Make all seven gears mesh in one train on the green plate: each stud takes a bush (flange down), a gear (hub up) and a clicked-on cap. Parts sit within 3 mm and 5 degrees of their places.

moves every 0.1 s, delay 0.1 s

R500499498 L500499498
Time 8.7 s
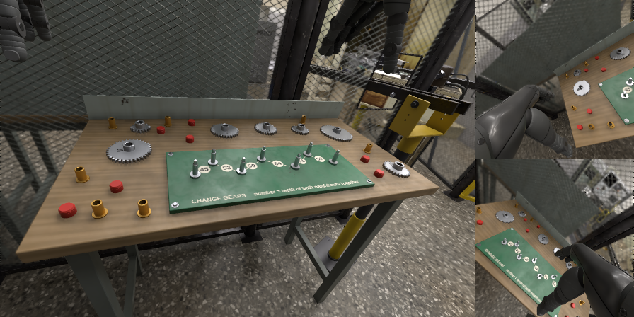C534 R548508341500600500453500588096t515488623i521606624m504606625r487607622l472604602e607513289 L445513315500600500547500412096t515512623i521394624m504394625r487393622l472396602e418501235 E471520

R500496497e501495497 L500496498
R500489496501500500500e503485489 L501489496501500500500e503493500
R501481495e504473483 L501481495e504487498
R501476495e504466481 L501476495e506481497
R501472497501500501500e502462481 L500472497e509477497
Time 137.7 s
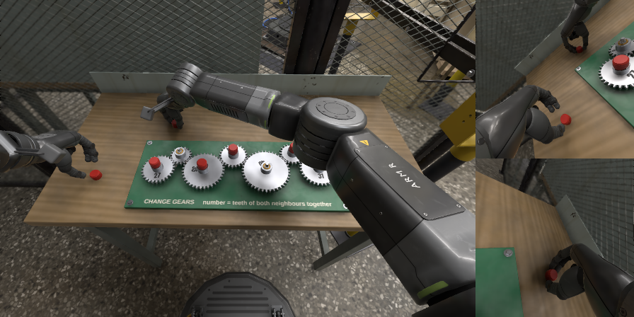C554 R453618370501600509429494570022t515528625i524566625m507566625r490540566l479539560e539566310 L408610322500600500495500400031t515476624i524430625m506430625r490460566l479460559e365549232 E500550

Rt500500499i500495500m500499500
Rt501509497i499497499m499496498l500500499 L501499500
Rt502519494i499493497m499491496r500500497l500500498
R501496499t503524492i498491496m499489495l501500497
R501488499t502518494i499492497m500492496r500500497
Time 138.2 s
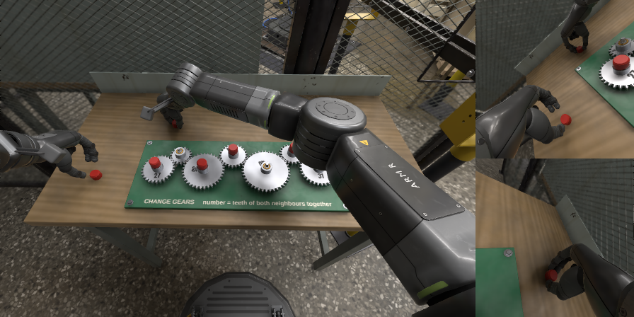C554 R453618370501600509429494570018t515530624i524563625m506563625r490540565l479539559e539566310 L408610323500600500495500400031t515476624i524430625m506430625r490460566l479460559e365549232 E500550

R503477498m500491496r500500497l501501497
R506468496t501517495r500500497
R513463491500501501500r500500497l500500498
R524462482r500501497l500500498
R535469475499501500500t502519494i498491498l500500498e544483506
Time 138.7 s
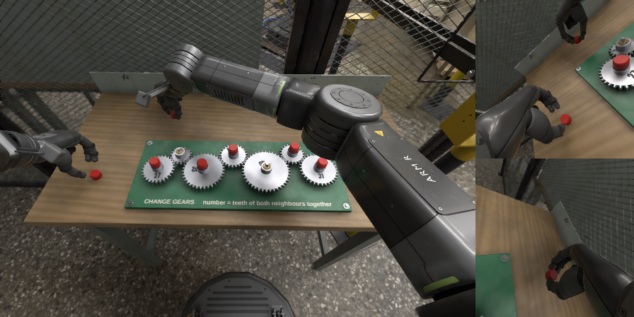C554 R456606368500600509429493570017t515531624i524563625m506563625r490540560l479540555e545560312 L408610323500600500495500400031t515476624i524430625m506430625r490460566l479460559e365549232 E500550

R542481471499502500500t502521493i498490497m500490496r500501497l500501498
R545491468t503524491i498489496m499488495r500501498l500501498
R546497467499501499500t503525491i498488496
R546499467499501499500r500501499l500501499
R545500467499501500500r500501499e547499489
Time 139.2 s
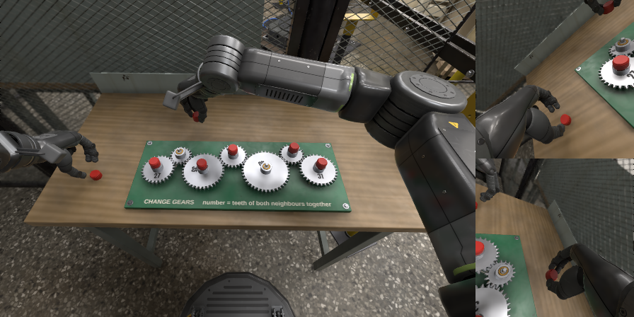C554 R480597351500600510431493573016t515531624i524563625m505562625r490541557l478541552e577557311 L408610323500600500495500400031t515476624i524430625m506430625r490460566l479460559e365549232 E500550

R546500467499501500500
R546500468499501499500
R546500468499501499500
R546500467499502500500
R544502468
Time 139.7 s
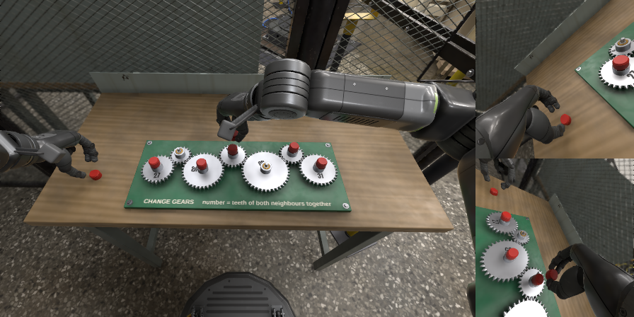C554 R502597336501600510433493574016t515531624i523563625m505562625r490542556l478541551e597557304 L408610323500600500495500400031t515476624i524430625m506430625r490460566l479460559e365549232 E500550

R538505473499501499500e535499474
R529509480499501499500e527499478
R517512488
R507512495
R503506499
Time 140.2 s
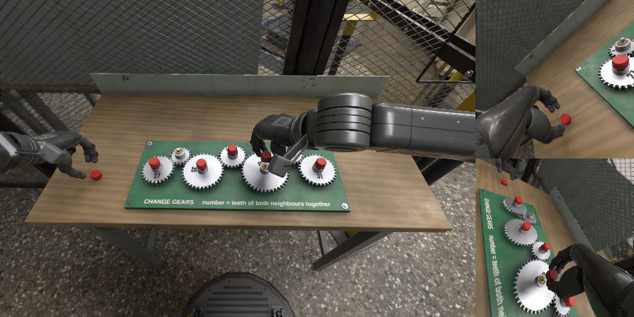C554 R519602324501600509435494575016t515531624i523563625m505562625r490542556l478541551e614559292 L408610323500600500495500400031t515476624i524430625m506430625r490460566l479460559e365549233 E500550

hold
hold
R501502500496500502500 L502502499
R501505500493500504500t502524491i498487496r499501499 L502506500
R501506500 L502510500
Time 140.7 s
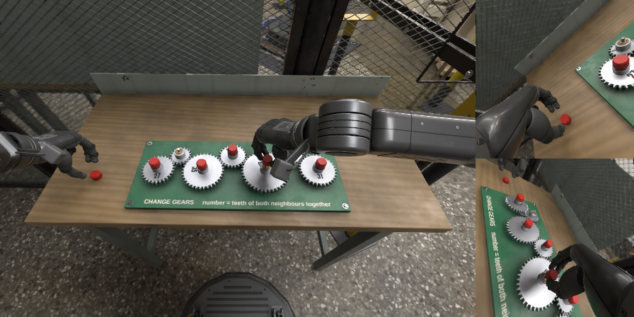C554 R520603324499600505435496576016t515531624i523563625m505562625r490542556l478541551e615559291 L408611323500600500495500400031t515476624i524430625m506430625r490460566l479460559e365549233 E500550

R501506500 L502512500
R501507500 L501512500
R501508500 L500512499t500497500i500503500m500503500
R501508499 L500509499t500495500i500505500m500505500
R501508499 L501505500t500495500m500505500
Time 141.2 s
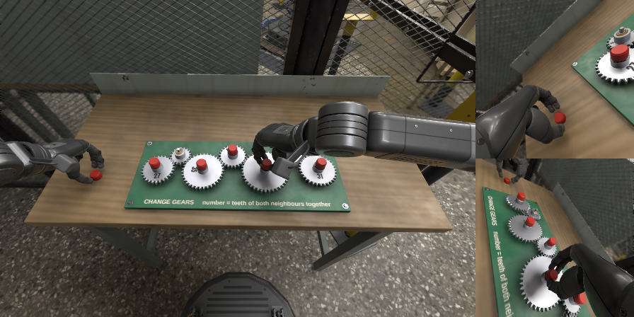C554 R519607324498600503435496576016t514531624i523562625m505562625r490543556l478542551e615562290 L408618323500600500495500400029t515475624i524431625m506431625r490460566l479460559e365551234 E500550

Lt500495500i500505500m500506500
Lt500496500i500505500m500506500
R502503500 Lt500498500i500505500m500506500
R502500500 Lt500496499i500502500m500503499
R502498500 Lt501485496i499505498m499506497r500499498l500500498
